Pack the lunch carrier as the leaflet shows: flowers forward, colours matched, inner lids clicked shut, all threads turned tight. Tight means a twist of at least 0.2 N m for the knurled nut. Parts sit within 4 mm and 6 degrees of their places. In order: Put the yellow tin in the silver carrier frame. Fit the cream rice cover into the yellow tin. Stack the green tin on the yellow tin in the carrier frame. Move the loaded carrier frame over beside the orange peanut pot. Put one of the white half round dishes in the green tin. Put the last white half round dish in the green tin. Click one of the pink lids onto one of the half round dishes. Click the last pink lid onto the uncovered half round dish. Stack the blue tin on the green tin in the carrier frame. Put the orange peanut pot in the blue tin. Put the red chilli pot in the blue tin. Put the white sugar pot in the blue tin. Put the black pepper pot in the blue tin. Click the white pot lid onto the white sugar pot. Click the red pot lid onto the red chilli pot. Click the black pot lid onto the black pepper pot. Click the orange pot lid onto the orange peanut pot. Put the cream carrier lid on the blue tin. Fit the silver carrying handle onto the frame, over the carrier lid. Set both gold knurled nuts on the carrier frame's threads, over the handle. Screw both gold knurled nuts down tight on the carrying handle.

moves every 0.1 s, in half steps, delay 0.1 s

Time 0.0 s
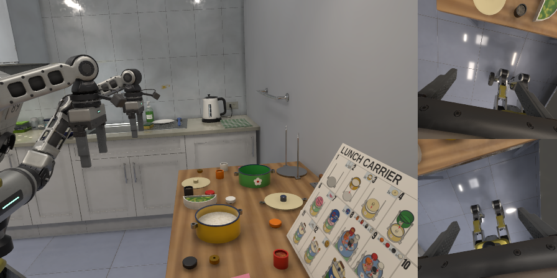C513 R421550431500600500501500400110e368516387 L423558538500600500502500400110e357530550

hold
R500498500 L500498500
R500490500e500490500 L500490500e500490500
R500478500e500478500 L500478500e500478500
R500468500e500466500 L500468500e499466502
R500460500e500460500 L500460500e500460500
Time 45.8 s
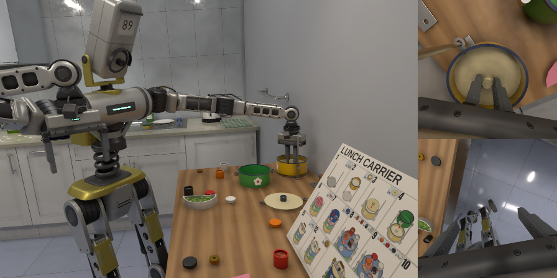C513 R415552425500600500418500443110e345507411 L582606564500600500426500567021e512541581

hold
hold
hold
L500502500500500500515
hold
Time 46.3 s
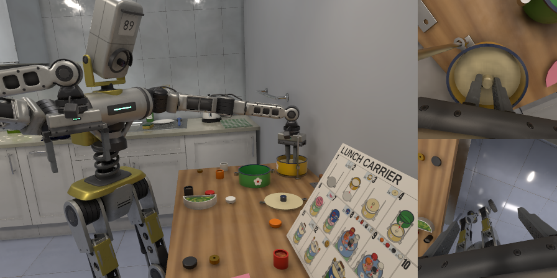C513 R415552425500600500418500443110e345507411 L582606564500600500426500567021e512541582

hold
hold
L500492500
L500480500
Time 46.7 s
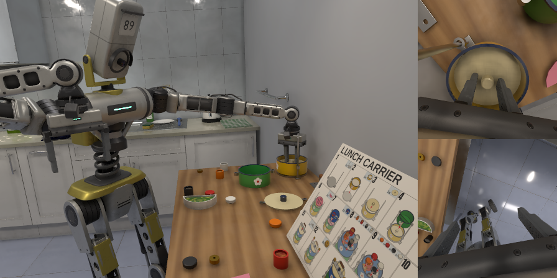C513 R415552425500600500418500443110e345507411 L582606564500600500426500567036e512541582

L498458499
L498434496
L487422490500484500500
L474424478499458502500
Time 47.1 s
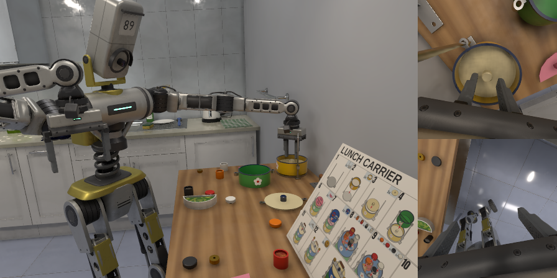C513 R415552425500600500418500443110e345507411 L581595563501600500425500566036e512536586

L460438465499436502497
L451458457500422500500e490484533
L446476454499412502500
L447488453499410502500
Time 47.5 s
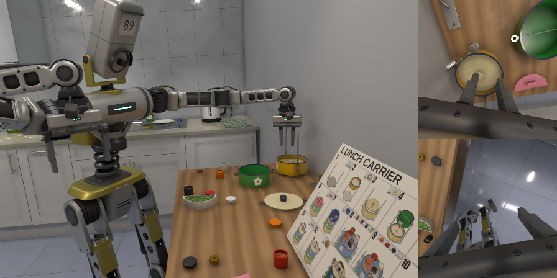C513 R415552425500600500418500443110e345506411 L574584557501600500405501530033e510533592

L447496453499410502497
L445504452499408502500
L444510453499408502500
L445514452499410502500
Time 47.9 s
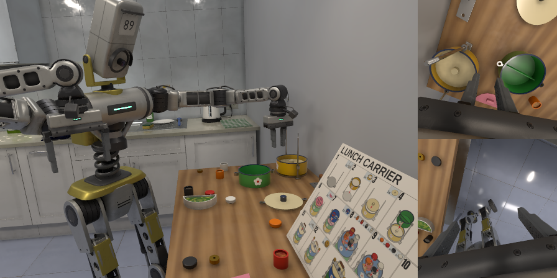C513 R415552425500600500418500443110e345506411 L562583547501600500407501463030e509534595

L447518453499410502496e500502500
L447522453497408501500
L447528455497410501500
L447534455499414502500
